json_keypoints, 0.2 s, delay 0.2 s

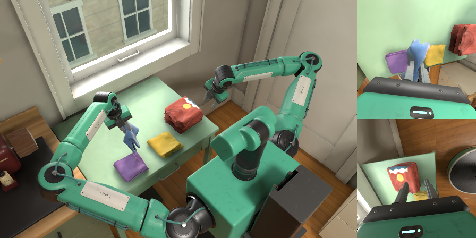R 473 -278 962, 31 0 -95, -95 -1 -31, 44. L 598 121 942, -8 -27 -96, -25 -93 28, 14. Base. Camera -179 470 1912, 52 -43 -74, -64 -77 1
{"right": {"points": [436.5, -278.3, 1076.5, 503.6, -277.7, 972.1, 442.9, -278.3, 952.5]}, "left": {"points": [607.4, 152.7, 1057.1, 593.5, 104.7, 946.7, 602.2, 136.3, 937.2]}, "base": [0.0, 0.0, 0.000]}

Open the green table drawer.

{"right": {"points": [437.1, -278.4, 1076.1, 504.1, -277.8, 971.5, 443.4, -278.5, 952.1]}, "left": {"points": [608.2, 152.8, 1056.6, 594.9, 107.8, 945.3, 601.9, 133.2, 937.5]}, "base": [-105.9, 1.1, -0.003]}
